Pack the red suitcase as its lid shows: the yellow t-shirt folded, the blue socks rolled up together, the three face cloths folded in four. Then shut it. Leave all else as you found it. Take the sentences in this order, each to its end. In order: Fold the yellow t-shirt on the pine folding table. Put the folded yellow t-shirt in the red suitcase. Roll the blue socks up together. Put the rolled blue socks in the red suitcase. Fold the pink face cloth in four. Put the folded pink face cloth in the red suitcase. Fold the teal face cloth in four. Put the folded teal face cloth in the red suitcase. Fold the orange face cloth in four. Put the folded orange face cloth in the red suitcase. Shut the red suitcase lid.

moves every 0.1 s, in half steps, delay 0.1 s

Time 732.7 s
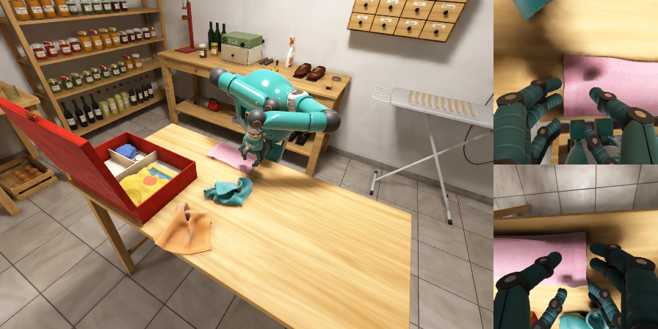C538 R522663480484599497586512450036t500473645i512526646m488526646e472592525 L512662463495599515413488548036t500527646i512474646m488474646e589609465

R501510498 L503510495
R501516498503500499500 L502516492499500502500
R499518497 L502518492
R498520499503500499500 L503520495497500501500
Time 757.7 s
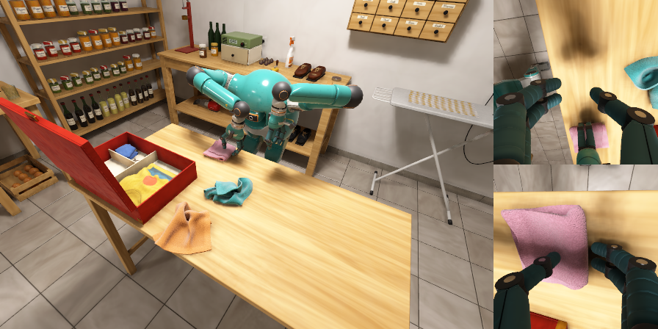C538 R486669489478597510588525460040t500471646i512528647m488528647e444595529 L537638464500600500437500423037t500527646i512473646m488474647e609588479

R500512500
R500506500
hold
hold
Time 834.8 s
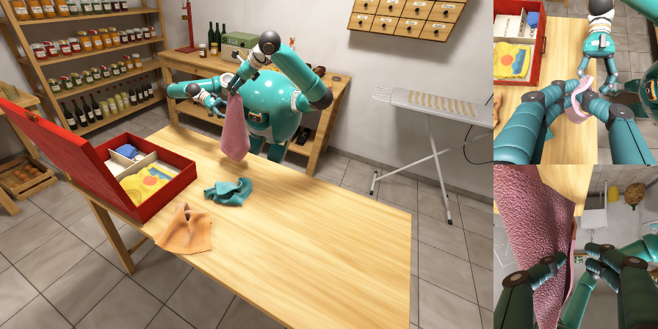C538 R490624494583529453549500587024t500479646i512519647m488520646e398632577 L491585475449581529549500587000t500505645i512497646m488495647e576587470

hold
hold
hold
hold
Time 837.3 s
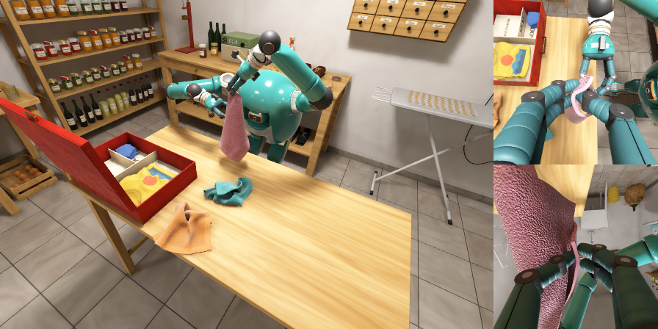C538 R491625493583529453549500587002t500491646i512510647m488512646e399632576 L491585475449581529549500587000t500505645i512497646m488495647e576587470

Rt500507499i500493499m500495500
R500500500502500501500t500503499i500493499m500494500
Ri500497499m500493499
Rt500503498m500491498
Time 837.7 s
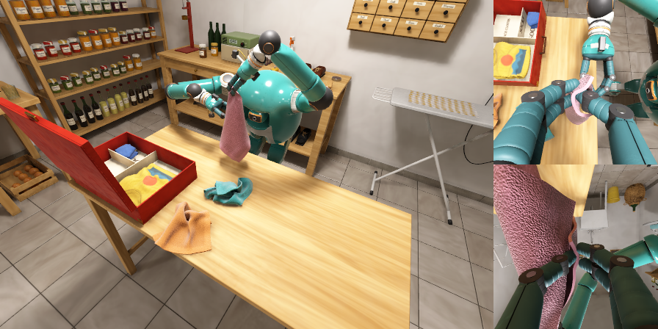C538 R491625493583529453549500587000t500492648i512509648m488511648e399632575 L491585475449581529549500587000t500505645i512497646m488495647e576587470

Rm500491498
Rt500505498i500495498m500496498
Rt500516493i500488495m500490495
Rt500525486i500480490m500482490
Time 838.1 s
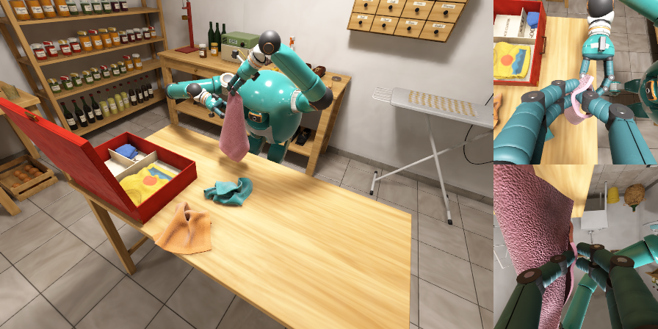C538 R491625493583530453549500587001t500490647i512509648m488507648e399632575 L491585475449581529549500587000t500505645i512497646m488495647e576587470

Rt500531481i500475487m500476487
hold
hold
Rt500530481
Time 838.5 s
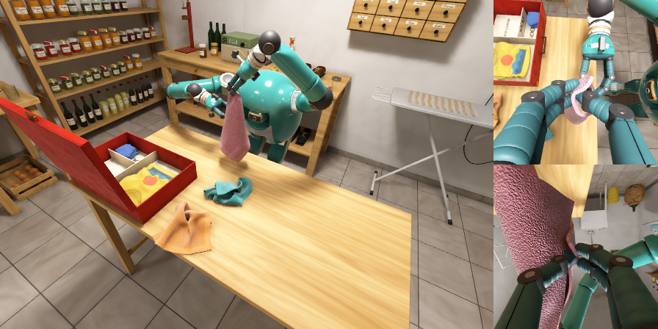C538 R491625493583530453549500587000t500492647i512507647m488509648e399632575 L491585475449581529549500587000t500505645i512497646m488495647e576587470

Ri500477488
hold
hold
hold
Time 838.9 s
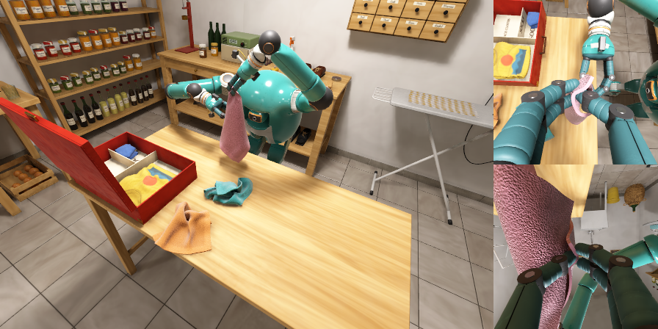C538 R491625493583530453549500587000t500492647i512507647m488509648e399632575 L491585475449581529549500587000t500505645i512497646m488495647e576587470

hold
hold
hold
hold
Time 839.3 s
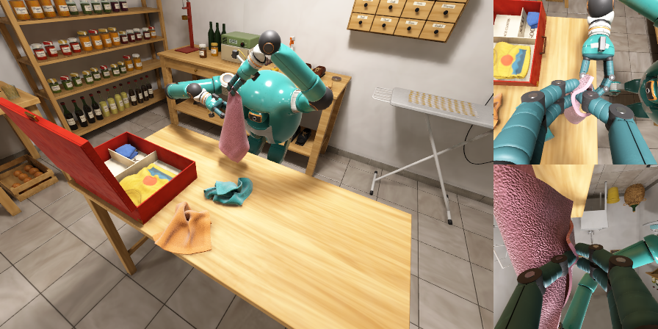C538 R491625493583530453549500587000t500492647i512507647m488509648e399632575 L491585475449581529549500587000t500505645i512497646m488495647e576587470

hold
hold
hold
hold
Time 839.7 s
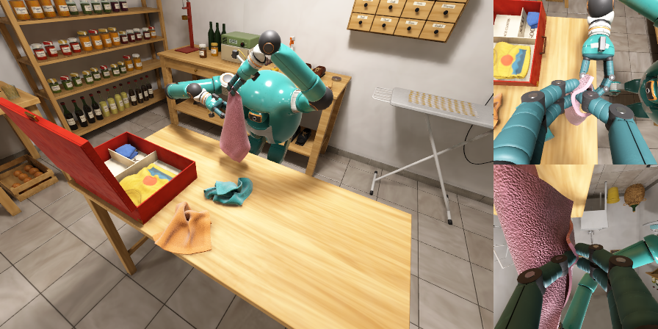C538 R491625493583530453549500587000t500492647i512507647m488509648e399632575 L491585475449581529549500587000t500505645i512497646m488495647e576587470

L500500500501498498500
R498500499 L501500498502494496500
R496500500 L503502499504488495500
R496500500502500501500 L503502499505486494500
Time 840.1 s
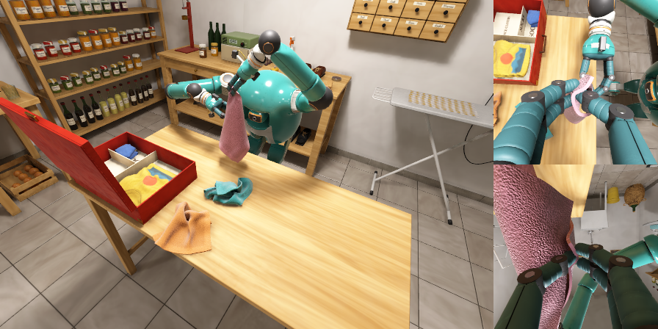C538 R491625493583530453549500587000t500492647i512507647m488509648e399632575 L491585475449581529547498588000t500505645i512497646m488495647e576587470

L504502497506484492500
R497498501501500503500 L502502496508484493500
R496500500 L502504496508484493500
R496500500 L503502499506486492500
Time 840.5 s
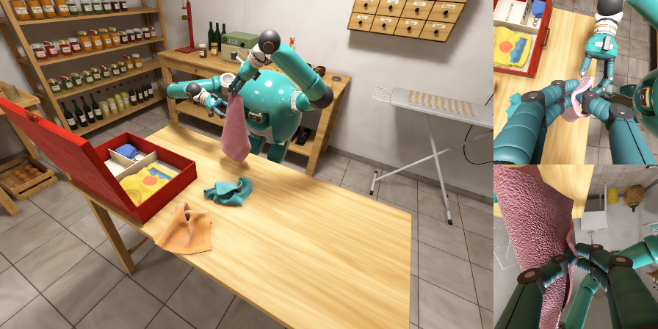C538 R490625493583531454549500587000t500492647i512507647m488509648e399631576 L492586474451583527537492593000t500505645i512497646m488495647e577586470

R496500500 L503502499506486492500e506490505
R496498500501500503500 L501502498507484494500
R496498498 L504502497507484494500
R496500498 L504504497506484492500
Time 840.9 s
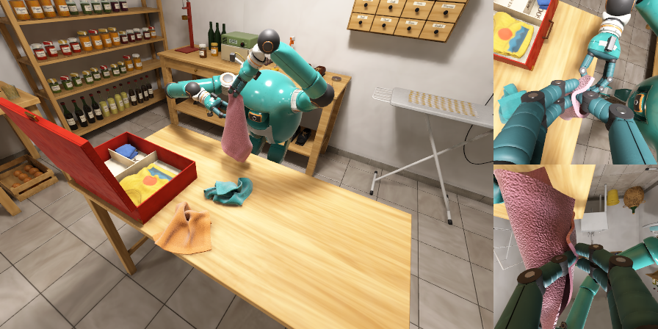C538 R489624493583532454549500587000t500492647i512507647m488509648e399631576 L492587474452584526526486596000t500505645i512497646m488496647e577584471

R496500500502500501500 L501504498506484492500
R496498500 L501502498508484493500
R496498500501500503500 L503502499508484493500
R496498500 L504502497506484492500
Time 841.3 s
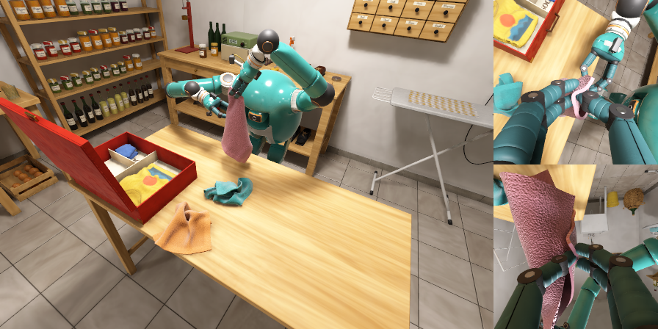C538 R488624493582533454549499587000t500492647i512507647m488509648e399630576 L493587473454585524513479597000t500505645i512496646m488496647e577584471

R496498500501500503500 L502502496506486492500
R496498500 L501502498508484493500
R496500500 L503504499508484493500
R496500500 L504502497506484492500
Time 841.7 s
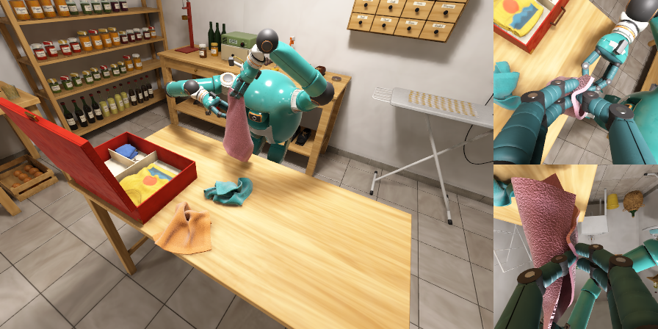C538 R487624493582535454549500587000t500492647i512507647m488509648e399629576 L493588473456587524501474597000t500505645i512496646m488496647e577583472

R496498500501502503500 L504502497506484492500
R494498499 L501502498506484492500
R496498498501500503500 L504504497508486493500
R496500498 L502502496507486494500
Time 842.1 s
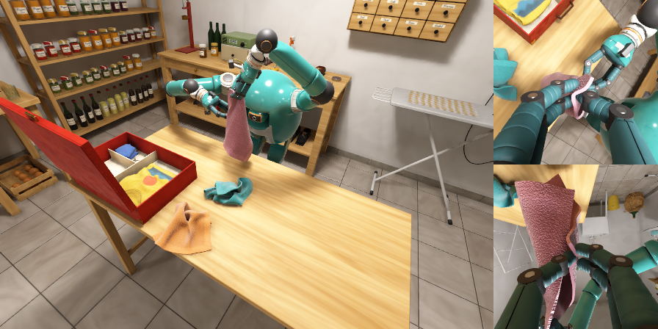C538 R486624493581536454550500587000t500492647i512507647m488509648e398629577 L494589472458588523488470595000t500505645i512496646m488496647e577582472

R496498498501500503500 L502502496505484494500
R494498499503500504500 L504502497505482494500
R494498499505500504500 L503504499505482494500m500521488
R496498500503500504500 L504504497505484494500
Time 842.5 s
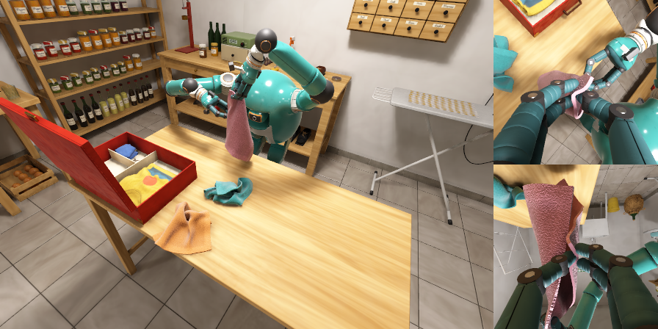C538 R485624492580538454550500587000t500492647i512507647m488509648e398628576 L494589472460589522476466591000t500505645i512496647m488497647e577581473

R496498500502500505500 L502502496505484494500
R494498499502500505500 L502502496505484494500
R494498499502500505500e500484500 L503502499505484494500
R494498499503500504500 L504502497505482494500
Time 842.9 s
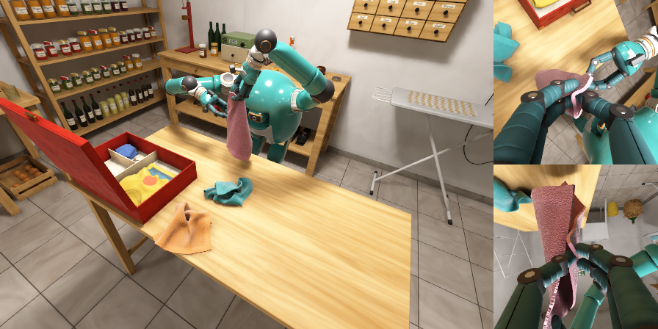C538 R484623492579542455550500587000t500492647i512507647m488509648e399625576 L495590471461590521462464585000t500505645i512496647m488497647e577581473

R496496500503500504500 L504502497505482494500
R496498498502500505500 L502502496503484493500
R495498497502500505500 L502502496503484493500
R494498499504500506500 L502504496505482494500e502490505
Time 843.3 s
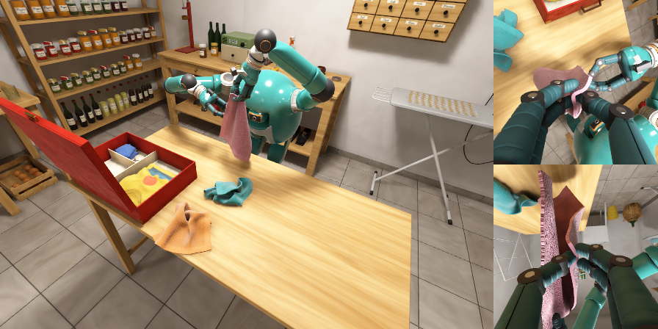C538 R483623492577545456550500587000t500492647i512507647m488509648e399624575 L495590471463591519451464579000t500505645i512496647m488497647e577580473

R494496499 L504504497505482494500
R494496499503500504500 L504502497505484494500
R494498499503500504500 L502502496505484494500
R495498497502500505500 L502502496505484494500
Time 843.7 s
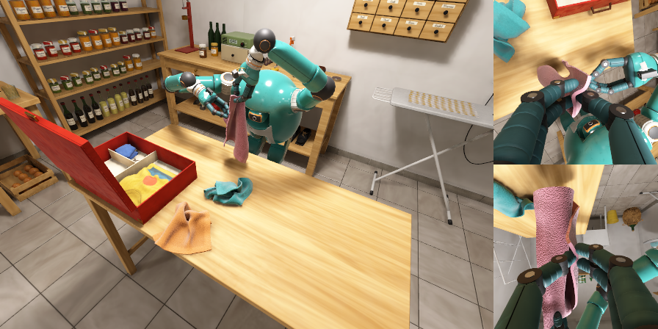C538 R481622492576549457550500587000t500492647i512507647m488509648e399622575 L496591470465592518439463570000t500505645i512496647m488497647e577578474

R495498497502500505500 L504502497505484494500
R495496497502500505500 L504504497505484494500
R494496499503500504500 L501504498505482494500
R494496499505500504500 L502502496505482494500
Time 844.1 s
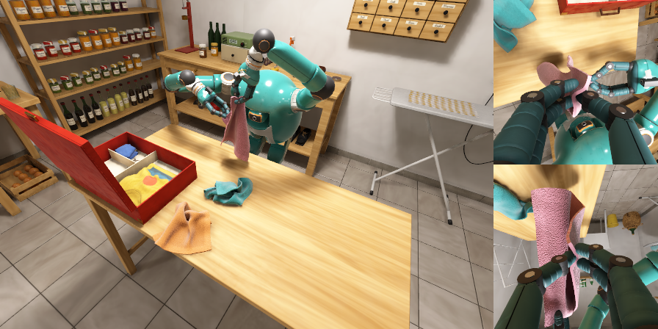C538 R480622491574552458550500587000t500492647i512507647m488509648e399620574 L497592469467593517430464562000t500505645i512496647m488497647e577578475

R494498499504500506500 L502502496505484494500
R495498497 L504502497505484494500
R495496497502500505500 L504504497503484493500
R494496499504500506500 L502504496503482493500
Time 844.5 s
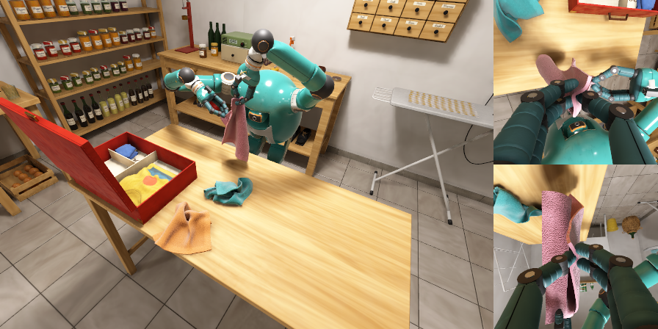C538 R479621491572555459550500587000t500492647i512507647m488509648e400619573 L497592468469594517422465551000t500505645i512496647m488497647e576577475

R494496499504500506500 L502502496503482495500
R495496497504500506500 L502502496503482495500
R495496497504500506500 L504504497503484495500
R495496497504500506500 L504504497503484495500
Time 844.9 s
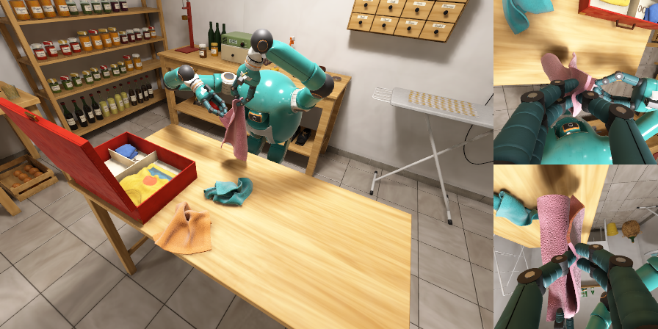C538 R477620491570560460550500587000t500492647i512507647m488509648e401617571 L498593468471595515414468540000t500505645i512496647m488497647e576577475

R495496497504500506500 L504504497503482495500
R495496497503500508500 L501502498503482495500
R495496497503500508500 L501502498503482495500
R494494499506500507500 L504504497503482495500
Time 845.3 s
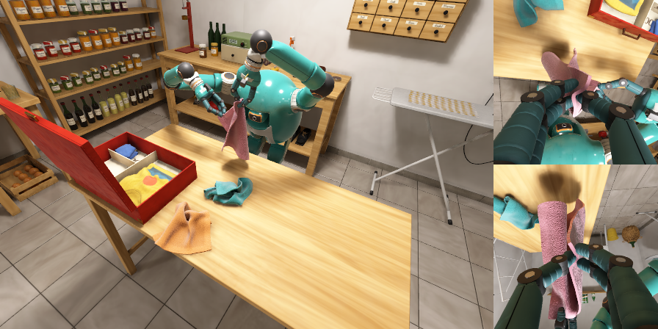C538 R476620490567564462550500587000t500492647i512507647m488509648e402615569 L498594467473595513409471528000t500505645i512496647m488497647e576576476

R495496497506500507500 L504504497503482495500
R495496497503500508500 L502504496503482495500
R493496497503500508500 L502504496503484495500
R493494497504500506500 L502504496503484495500e499490506
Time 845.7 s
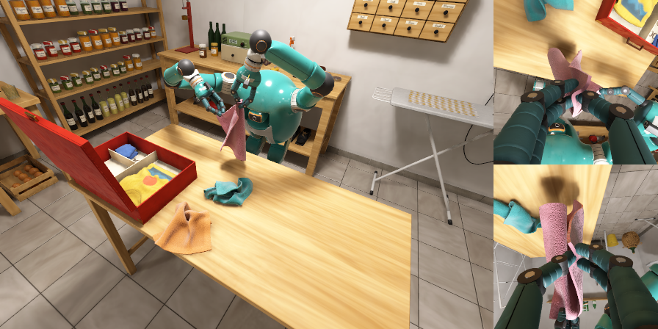C538 R475619490563569464550500587000t500492647i512507647m488509648e403612567 L499595466475596511405474515000t500505645i512496647m488497647e576576476

R495494497504500506500 L504504497501482494500
R495496497504500506500 L504502497501482494500
R495496497506500507500 L504504497503482495500
R495494497505500509500 L502504496503482495500
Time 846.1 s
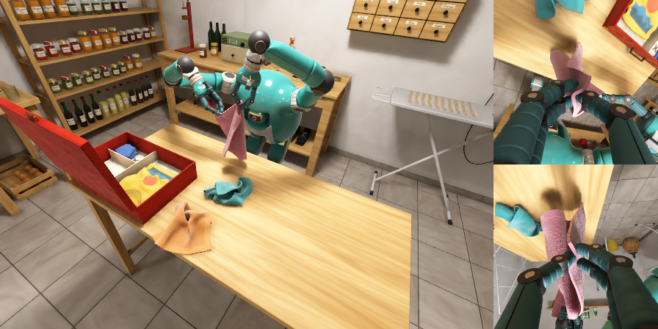C538 R473618489560573466550500587000t500492647i512507647m488509648e404610566 L500595466478597509402478503000t500505645i512496647m488497647e576574477

R493494497503500508500 L502504496503482495500
R495494497504500506500 L502504496503482495500
R495496497504500506500 L502504496503482495500
R495494497504500506500 L504504495503482495500
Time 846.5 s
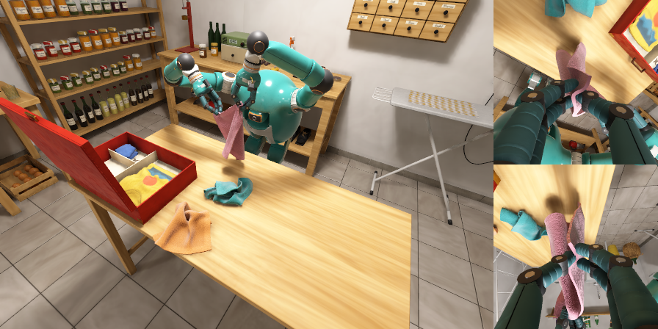C538 R472617489556577468550500587000t500492647i512507647m488509648e406607563 L500596465481598509402482489000t500505645i512496647m488497647e575574478

R494494495503500508500 L504504495503482495500
R494496495505500509500e510480493 L504502497503482495500
R495494496505500509500 L502504496503482495500
R495494497506500507500 L501504498500484496500
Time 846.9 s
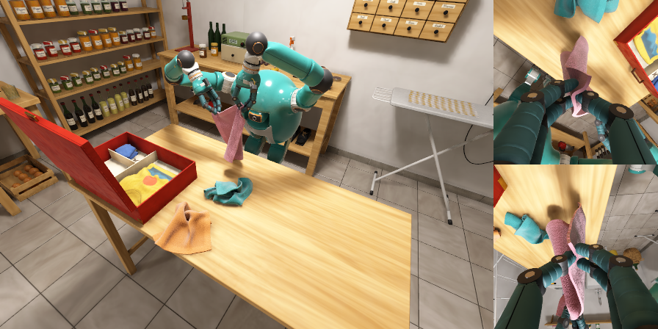C538 R470616488551581471549500587000t500492647i512507647m488509648e408604561 L501597464484598508404486476000t500505645i512496647m488497647e574573478

L501502498499490497500
R498500499501500503500
hold
L500500500
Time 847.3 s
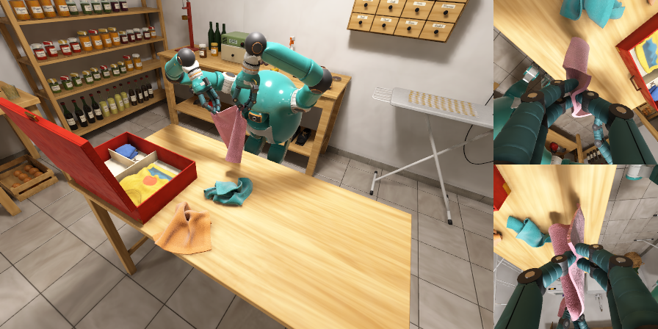C538 R469615488548583473549500587000t500492647i512507647m488509648e409602560 L501598464485599507406488469000t500505645i512496647m488497647e574573478

hold
hold
R498496499503500504500 L501502498501492498500
R496494498505500509500 L502504496502486496500
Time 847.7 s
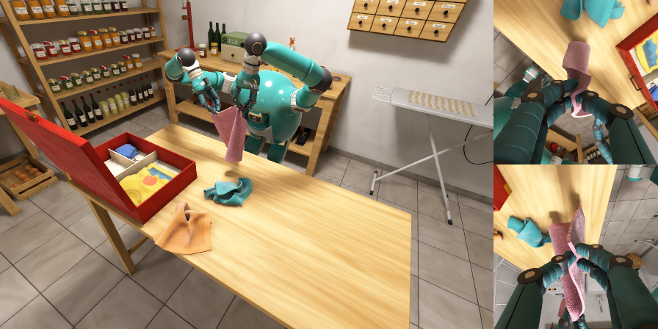C538 R469615487548584473550500587000t500492647i512507647m488509648e409602560 L501598464485599507406488468000t500505645i512496647m488497647e574573478

R495494496506500511500 L502504496500482496500
R496494494505500509500 L504504497500482496500
R495492496507500510500 L504504497500482496500
R495492496506500511500 L502504496500482496500
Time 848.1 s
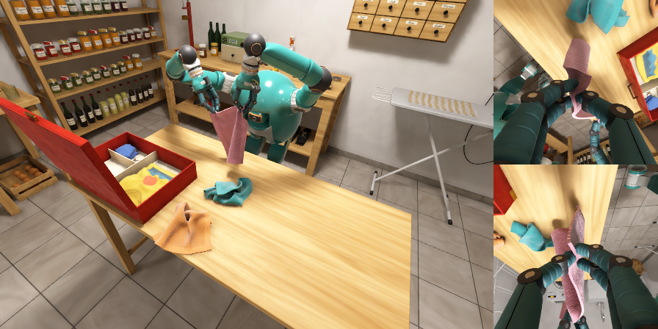C538 R468614487543587476550500587000t500492647i512507647m488509648e412599557 L502599463487599506410491458000t500505645i512496647m488497647e574573479

R495492496506500511500 L502504496500482496500e502490505
R495494496506500511500 L502504496500482496500
R495494496507500510500 L504504497501482498500
R495494496507500510500 L502506496502482496500
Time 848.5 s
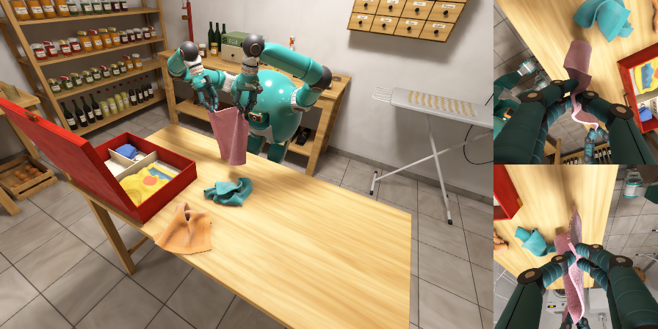C538 R467612486534592481549500587000t500492647i512507647m488509648e416595553 L502600462490599504417494445000t500505645i512496647m488497647e574571479

R494490493504500511500 L503504495500482496500
R496492494504500511500 L502504496500480496500
R495492496507500510500 L504506497500480496500
R495492496507500510500 L504506497500482496500
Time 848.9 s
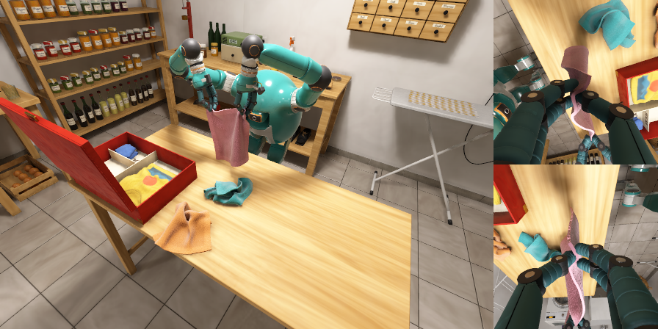C538 R465611485528595484550500587000t500492647i512507647m488509648e420592551 L503601461492600503425496434000t500505645i512496647m488497647e573571480

R495492496506500511500 L502506496499482497500
R495494496506500511500 L502506496499482497500
R495492496506500511500 L503506495500482496500
R496492494508500512500e526474492 L503506495500484496500
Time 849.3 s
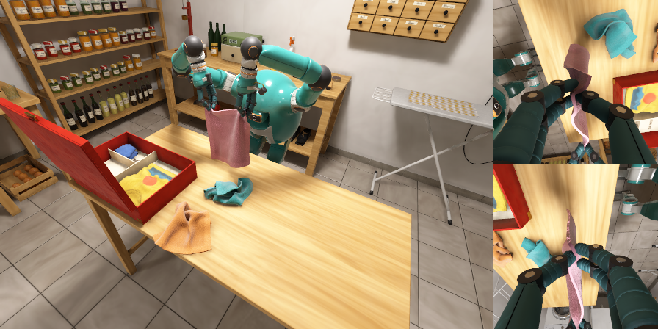C538 R464609484520597489550500587000t500492647i512507647m488509648e424589548 L503602460495600502434498425000t500505645i512496647m488497647e573571480

R496492494508500515500e532466493 L502508496499484497500
R495490496508500517500e533470491 L502508496497484496500
R497490496508500517500e534474489 L503508495498484495500
R497490496508500515500e534476489 L502508496500486496500
